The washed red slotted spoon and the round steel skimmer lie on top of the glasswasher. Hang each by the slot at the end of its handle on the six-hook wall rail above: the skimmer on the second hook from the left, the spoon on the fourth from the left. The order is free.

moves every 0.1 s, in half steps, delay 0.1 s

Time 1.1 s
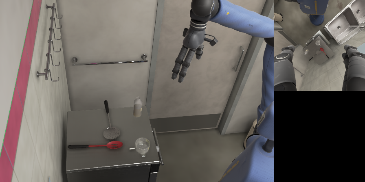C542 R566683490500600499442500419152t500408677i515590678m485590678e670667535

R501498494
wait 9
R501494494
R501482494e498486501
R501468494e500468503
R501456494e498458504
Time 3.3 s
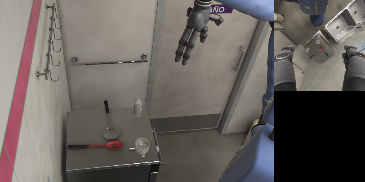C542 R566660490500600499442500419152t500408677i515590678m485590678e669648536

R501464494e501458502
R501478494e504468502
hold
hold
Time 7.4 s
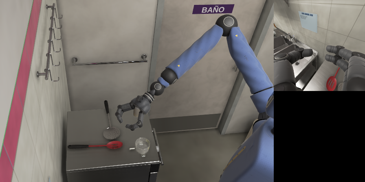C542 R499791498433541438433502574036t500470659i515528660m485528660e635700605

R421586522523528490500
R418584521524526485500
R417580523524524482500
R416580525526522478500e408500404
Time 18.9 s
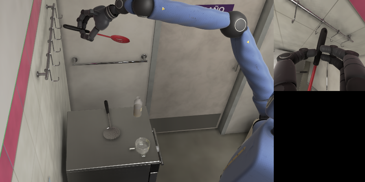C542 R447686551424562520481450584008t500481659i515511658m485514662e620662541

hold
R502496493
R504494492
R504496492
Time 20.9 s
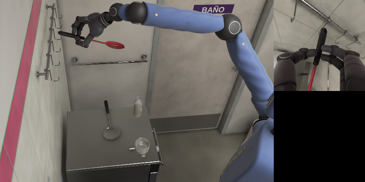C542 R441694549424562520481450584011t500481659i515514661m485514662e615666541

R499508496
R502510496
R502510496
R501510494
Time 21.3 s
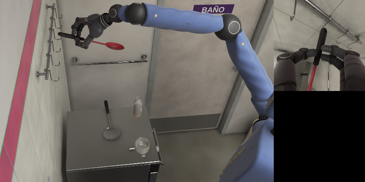C542 R440696550424562520481450584011t500481659i515514661m485514662e615666542

R498510494
R498512494501500502500
R501512494500500503500
R501512494499500506500t500507497
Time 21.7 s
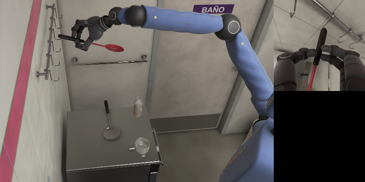C542 R440699549424562520481450584011t500481659i515514661m485514662e615666543

R499514496498500511500
R496518495497500522500
R495522496496500531500
R494524495495500534500t500508496i500498499m500483487
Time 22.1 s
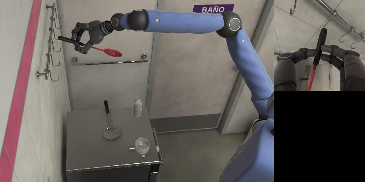C542 R439702549418554520487449585011t500481659i515514661m485514662e619667551

R490526493495500536500t500510495i500496498m500482486
R486524491493500538500t500511495i500495498m500481485
R484520489493500538500m500480485
R484520489493500538500
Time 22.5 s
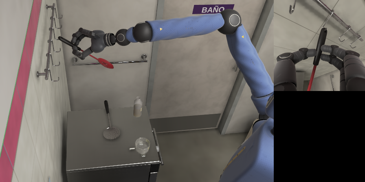C542 R436708549407531518501452588010t500481659i515513661m485514661e622672564

R483518490495500539500
R481518492496500538500
R481516492495500536500
R478514491495498539500
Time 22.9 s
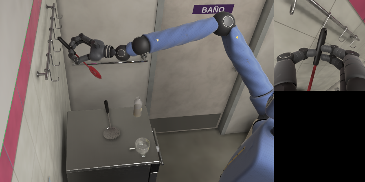C542 R433711548402508518513457589010t500481659i515513660m485514661e619680572

R477514492495498539500e452550506
R476512491495500539500
R476508488496500538500
R477508490495500534500
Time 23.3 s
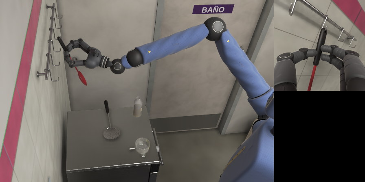C542 R428714547404479519525469592010t500481659i515513660m485514661e610689574

R478506491497500530500
R480504493498500524500
R481500492499500518500
R487500492500500513500
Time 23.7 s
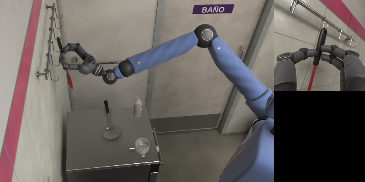C542 R423715547411460520531478593010t500481659i515513660m485514661e600696568

R492498493499500508500
hold
hold
R501498494
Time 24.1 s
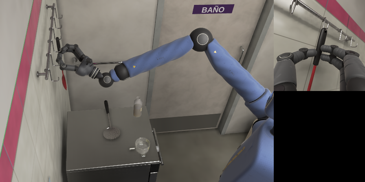C542 R421716546414454521532481593010t500481659i515513660m485514661e596699564

hold
Rt500509497i500498500m500485490
Rt500503499i500499500m500494497
Rt500499500i500501500m500501500
Rt500498500i500502500m500502500
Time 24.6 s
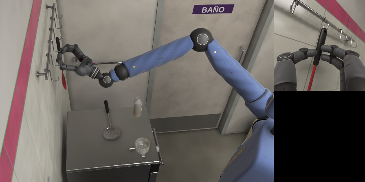C542 R421716546414454521532481593010t500481660i515513660m485514662e595699564

Rt500496500i500504500m500503500
Rt500495500i500505500m500504500
Rt500493499i500510500m500510499
Rt500497499m500508498
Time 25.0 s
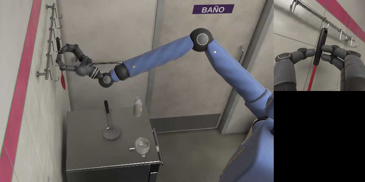C542 R421716546414454521532481593018t500477660i515516660m485517662e595699564

hold
hold
hold
hold
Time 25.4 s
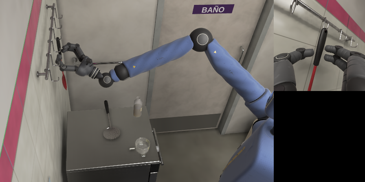C542 R421716546414454521532481593029t500474659i515525661m485525660e595699564

hold
hold
Rm500499500
hold
R502496496
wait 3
R502498496t500496500i500504500m500504500
R505498496
R513498498t500497500
R520500497
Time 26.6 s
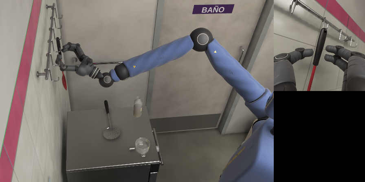C542 R421716546414454521532481593034t500471659i515527661m485527660e596698565

R532502499m500501500
R540508500
R549520505498498497500
R556536511492494493500
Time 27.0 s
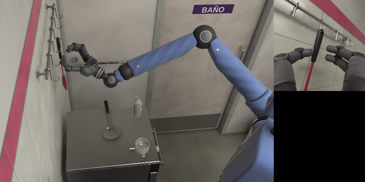C542 R428717547414454521532481593036t500470659i515529661m485528660e600695566

R552556519485488486500
R544578525478484477500
R539592528470484470500
R535598529467484467500
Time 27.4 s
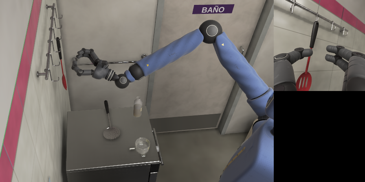C542 R438727551409463519525487596036t500470659i515529661m485529660e610694579

R533602530469486466500
R532600529471490465500
R532602526472494463500
R532600526472498463500
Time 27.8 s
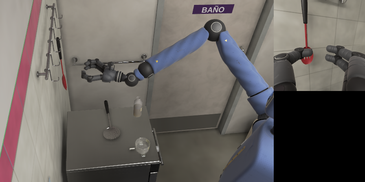C542 R446753559401494514513508599036t500470659i515529661m485529660e621704598

R530600530474504462500e519526531
R530602533477508460500e509518518
R530602533480510460500e500518510
R528602534483514460500e490518503
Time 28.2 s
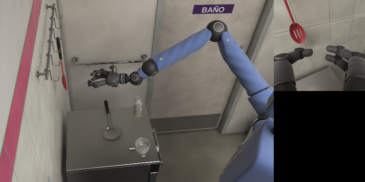C542 R452774566403520513518522596036t500470659i515529661m485529660e626710605

R527598532483516460500e477514492
R527598532484520459500e465512484
R525600534487522460500e454516475
R524600532490524460500
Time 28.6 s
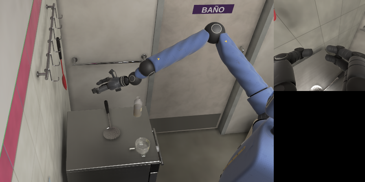C542 R459801575417552519538528588036t500470659i515529661m485529660e622713605

R523600533491528459500
R523600533493530458500
R520600533494530459500
R519600536495532461500
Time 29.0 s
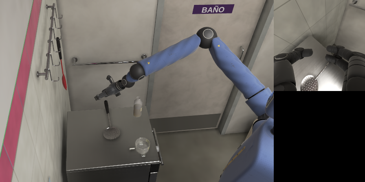C542 R465825584441576528561519577036t500470659i515529661m485529660e610718598

R519600536495534461500
R517596535495534461500
R513584530496528465500
R510566523498522471500
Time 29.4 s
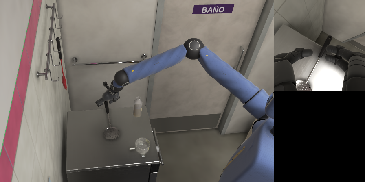C542 R471849593474590534581502558036t500470659i515529661m485529660e593731586

R508540514500516483500
R505516504501508492500
R504504499
R500498497
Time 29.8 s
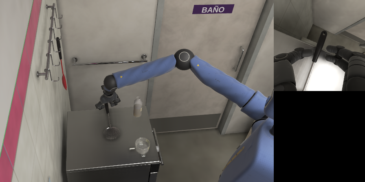C542 R473860597492594534587490548036t500470659i515529661m485529660e583741578

hold
hold
hold
hold
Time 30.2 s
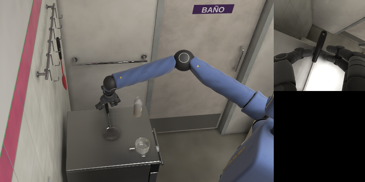C542 R473860597492593535587490548036t500470659i515529661m485529660e582741577

hold
R503496500
hold
R500498497
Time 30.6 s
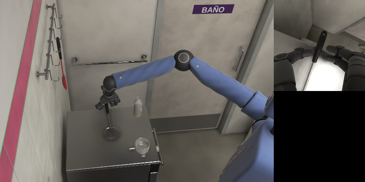C542 R473860598492593535587490548036t500470659i515529661m485529660e583741577

hold
hold
R500498497
R499500496
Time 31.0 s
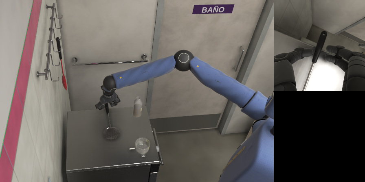C542 R472860598492593535587490548036t500470659i515529661m485529660e582742577

R499502496
R498506494
R498508494500502500500
R497508492
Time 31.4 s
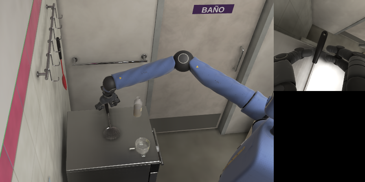C542 R472861598492593535587490548036t500470659i515529661m485529660e582743577

R498506491e486514485
R500508493
R501506494
R502508496
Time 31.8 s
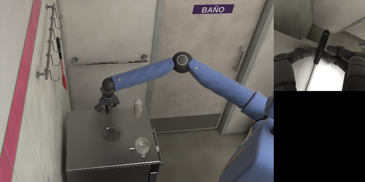C542 R471863597492593535588490547036t500470659i515529661m485529660e581744575

R500508497
R500508497
R502508496
R502508496
